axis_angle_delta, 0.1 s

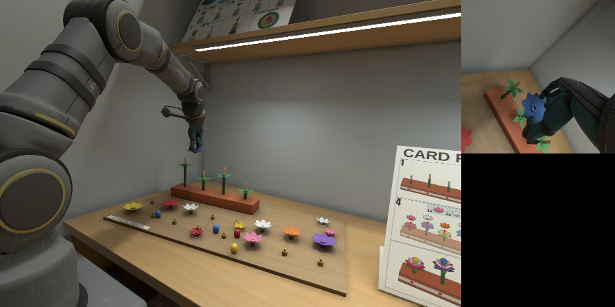R 590 194 188, 0 -1 -100, 91 41 -1, 26, tips 13 12 91, 13 64 92, 5 37 58. Base. Camera -11 -340 314, 83 54 -16, 55 -83 5

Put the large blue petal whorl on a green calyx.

position: 1.7 5.3 -0.1; rotation: 0.07 -0.06 1.00 5.0; gripper: 1.1; thumb: 0.0 0.2 -0.1; index: 0.0 -0.4 -0.1; middle: 0.0 0.0 0.0
base: 0.0 0.0 0.0
